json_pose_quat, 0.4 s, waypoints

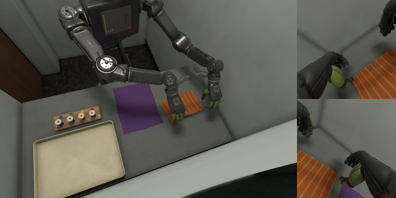R 644 92 899, 9 6 -99, 99 -7 8, 45, tips 14 16 124, 21 76 126, 4 77 125, -12 77 122, -28 79 109. L 672 285 893, 5 -9 -99, -97 22 -7, 45, tips 16 -17 124, 21 -76 125, 4 -77 125, -13 -77 121, -27 -79 109. Base. Camera 812 -273 1703, -35 29 -89, 50 86 9
{"right": {"position": [0.644, 0.092, 0.899], "rotation": [0.008, 0.730, 0.681, 0.054], "gripper": 0.045, "thumb": [0.014, 0.016, 0.124], "index": [0.021, 0.076, 0.126], "middle": [0.004, 0.077, 0.125], "ring": [-0.012, 0.077, 0.122], "little": [-0.028, 0.079, 0.109]}, "left": {"position": [0.672, 0.285, 0.893], "rotation": [0.008, 0.624, -0.780, 0.050], "gripper": 0.045, "thumb": [0.016, -0.017, 0.124], "index": [0.021, -0.076, 0.125], "middle": [0.004, -0.077, 0.125], "ring": [-0.013, -0.077, 0.121], "little": [-0.027, -0.079, 0.109]}, "base": [0.000, 0.000, 0.000]}

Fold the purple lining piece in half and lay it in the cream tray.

{"right": {"position": [0.646, 0.088, 0.898], "rotation": [0.006, 0.730, 0.681, 0.054], "thumb": [0.015, 0.017, 0.124]}, "left": {"position": [0.674, 0.282, 0.893], "rotation": [0.008, 0.624, -0.780, 0.048], "thumb": [0.015, -0.016, 0.124], "index": [0.021, -0.077, 0.125], "middle": [0.004, -0.076, 0.125], "ring": [-0.013, -0.078, 0.121], "little": [-0.027, -0.080, 0.109]}, "base": [-0.020, 0.029, -0.075]}
